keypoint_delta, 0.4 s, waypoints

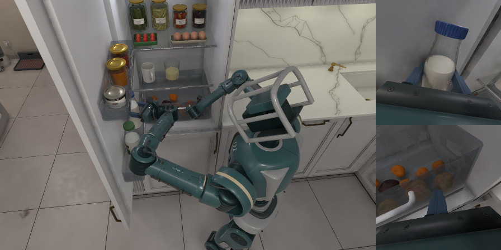R 58 1043 1122, 11 65 76, 99 0 -14, 0. L -262 773 845, -92 17 35, 35 0 94, 63. Camera 1145, 0 72 69, 100 0 0

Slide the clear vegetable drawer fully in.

R494500561495498501504498499 L502540501497499493502499508
